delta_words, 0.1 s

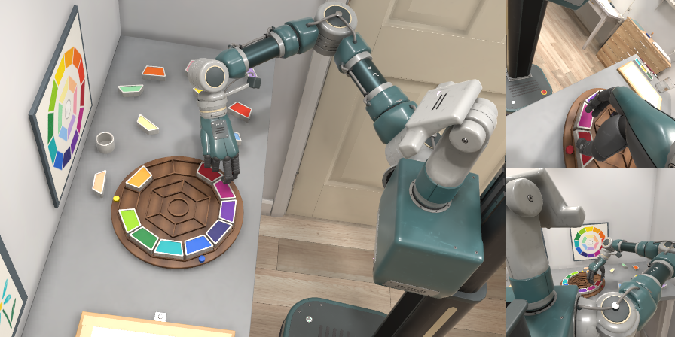R 59 1110 821, 1 100 -1, 33 -1 -94, 45, tips 15 17 124, 24 77 125, 6 77 125, -10 39 65, -22 39 59. Base. Camera 1181, 9 80 59, 99 -11 0

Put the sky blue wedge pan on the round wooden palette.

R right 3 down 1 away 64 cw 15 close 1t500500500i500499500m500500500r500501501l500500500 B500500500
